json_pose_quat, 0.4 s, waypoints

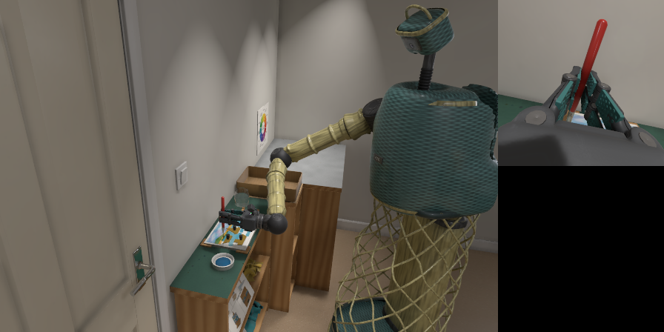R 813 -131 168, 87 -50 0, -50 -87 -2, 12. Camera 1033 1161 944, -23 -89 -38, -97 24 1
{"arm": {"position": [0.813, -0.131, 0.168], "rotation": [0.174, 0.682, -0.189, 0.685], "gripper": 0.012}}

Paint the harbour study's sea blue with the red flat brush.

{"arm": {"position": [0.811, -0.144, 0.132], "rotation": [0.175, 0.680, -0.190, 0.686], "gripper": 0.000}}
